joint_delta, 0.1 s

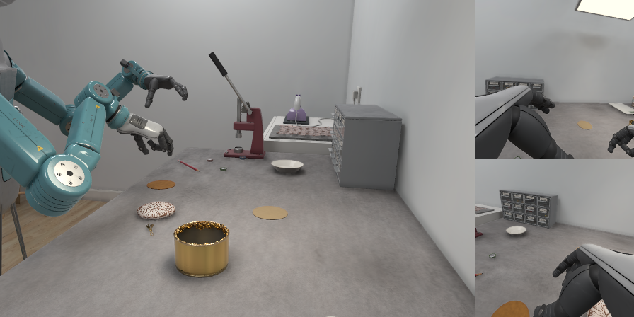R joints 47 24 -50 129 5 -101 103, 514 -76 886, 34 46 -82, 82 -58 1, 36, tips 15 12 125, 15 82 126, 6 44 74. L joints 53 23 -11 97 78 -73 20, 580 105 1012, -12 -79 -60, -90 34 -27, 96, tips 15 12 123, 21 -106 124, 4 -106 125. Torso joints 218. Camera 317 -1096 1120, 39 89 -24, 92 -39 2

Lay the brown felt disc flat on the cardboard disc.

R520433444397478518486499t500500500i500500500m500500500 L499499500499500501498500
